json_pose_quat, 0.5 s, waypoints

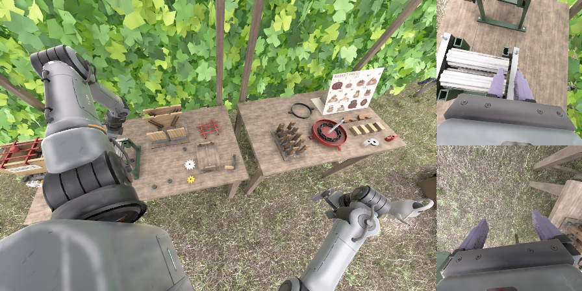R 628 -131 223, 0 0 -100, 0 100 0, 94. L -86 780 187, -56 22 -80, 36 93 1, 25. Base. Head 57 60. Camera 196 56 904, 27 42 -87, 84 -54 0
{"right": {"position": [0.628, -0.131, 0.223], "rotation": [0.000, 0.000, 1.000, 0.001], "gripper": 0.094}, "left": {"position": [-0.086, 0.780, 0.187], "rotation": [0.313, -0.171, -0.932, -0.060], "gripper": 0.025}, "base": [0.000, 0.000, 0.000], "head": [0.999, 1.051]}

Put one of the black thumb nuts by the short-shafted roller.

{"right": {"position": [0.627, -0.132, 0.223], "rotation": [0.000, 0.000, 1.000, 0.000]}, "left": {"position": [-0.054, 0.637, 0.179], "rotation": [0.191, -0.180, -0.964, -0.033], "gripper": 0.035}, "head": [0.998, 1.051]}
